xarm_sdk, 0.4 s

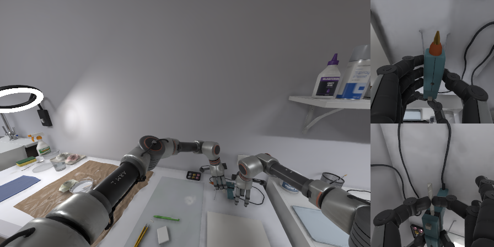R 759 19 86, 40 9 -91, -89 -22 -41, 0, tips 0 -11 129, 23 77 145, 0 6 131, -23 78 145. L 735 115 94, 11 -29 -95, 97 26 3, 22, tips 0 21 144, 23 -19 146, 0 -19 146, -23 -19 146. Base. Camera 133 42 642, 85 43 -31, 45 -89 0
right.set_servo_cartesian([759.3, 18.8, 86.3, -155.8, -0.3, -76.5])
right.set_gripper_position(0)
right.move_thumb(0.0, -11.0, 128.8)
right.move_index(23.0, 77.4, 145.2)
right.move_middle(0.0, 6.5, 131.3)
right.move_ring(-23.0, 77.6, 145.4)
left.set_servo_cartesian([735.3, 114.6, 94.0, 178.2, 17.7, 104.4])
left.set_gripper_position(148)
left.move_thumb(0.0, 20.8, 143.9)
left.move_index(23.0, -18.7, 146.1)
left.move_middle(0.0, -18.8, 146.4)
left.move_ring(-23.0, -18.9, 146.5)
base.move(0.0, 0.0, 0.0)

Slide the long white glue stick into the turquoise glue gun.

right.set_servo_cartesian([758.9, 15.5, 86.1, -155.9, -0.2, -76.2])
right.move_thumb(0.0, 4.1, 118.7)
right.move_index(23.0, 77.4, 145.3)
right.move_middle(0.0, -18.6, 109.3)
right.move_ring(-23.0, 77.6, 145.5)
left.set_servo_cartesian([735.8, 110.2, 93.9, 178.1, 18.0, 104.2])
left.set_gripper_position(50)
left.move_thumb(0.0, -5.2, 131.7)
left.move_index(23.0, -4.7, 141.2)
left.move_middle(0.0, -4.3, 141.4)
left.move_ring(-23.0, -4.3, 141.5)
base.move(0.0, 0.3, 0.0)
